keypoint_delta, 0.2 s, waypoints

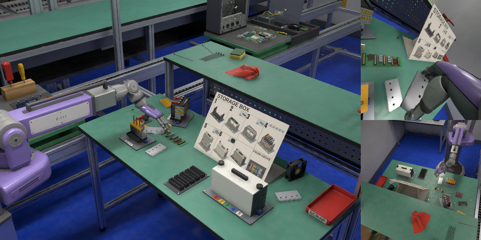R -120 1029 1621, -2 99 -15, 99 0 -11, 93, tips 14 -10 122, 22 101 120, 4 103 123, -14 117 113, -30 105 96. Base. Camera 1165, 0 52 86, 100 0 0

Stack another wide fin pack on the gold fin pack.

R483480527508500519479501486t500508502i499494502m501500500r500501500l500500500 B500500500
